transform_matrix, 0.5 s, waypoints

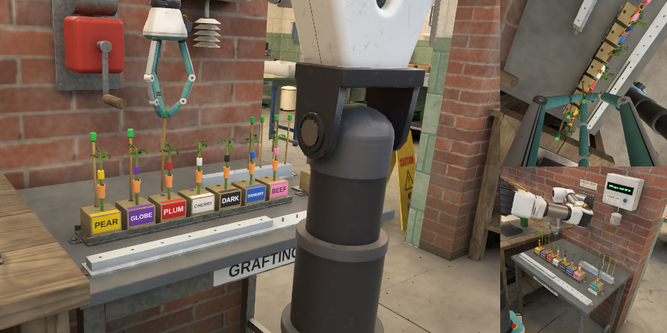R 492 65 238, 0 0 -100, -99 -12 0, 7, tips 0 -9 198, 8 5 199, -10 6 198. Camera -446 414 401, 83 -49 -27, -50 -86 5
matrix: 0.117 -0.993 0.001 0.492 -0.993 -0.117 0.001 0.065 0.000 -0.001 -1.000 0.238; gripper: 0.007; thumb: 0.000 -0.009 0.198; index: 0.008 0.005 0.199; middle: -0.010 0.006 0.198

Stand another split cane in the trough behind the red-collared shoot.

matrix: 0.116 -0.993 0.002 0.491 -0.993 -0.116 0.000 0.065 0.001 -0.002 -1.000 0.227; gripper: 0.000; thumb: 0.000 -0.001 0.195; index: -0.002 -0.001 0.194; middle: 0.001 0.000 0.194
